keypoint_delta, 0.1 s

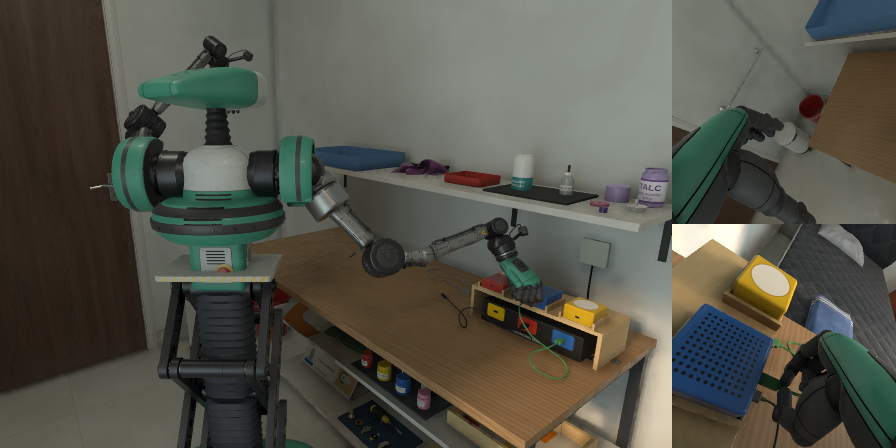R 507 524 1083, 6 99 10, 52 6 -86, 0, tips 16 37 106, 19 52 108, 7 45 63, -10 43 56, -22 42 51. L -366 10 1587, 0 100 0, -2 0 -100, 96, tips 15 12 123, 21 -106 124, 4 -106 125, -13 -107 122, -28 -104 102. Base. Camera 636, 0 26 97, 100 1 0

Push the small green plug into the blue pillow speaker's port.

R505500505500500501500499501t502507496i501493496m500499501r500500500l500500500 L503501502499499501499500501 B500500500
